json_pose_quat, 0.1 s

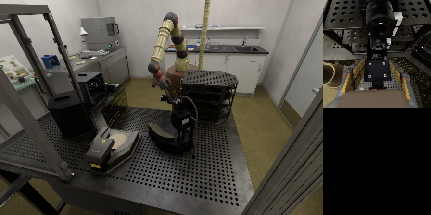R 646 237 323, -16 49 -86, 95 32 0, 78. Base. Camera 1482 682 882, -69 -46 -55, -54 84 -4
{"arm": {"position": [0.646, 0.237, 0.323], "rotation": [0.217, -0.563, -0.782, -0.155], "gripper": 0.078}, "base": [0.000, 0.000, 0.000]}

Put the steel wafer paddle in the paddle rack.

{"arm": {"position": [0.643, 0.267, 0.311], "rotation": [0.244, -0.558, -0.774, -0.172], "gripper": 0.055}}
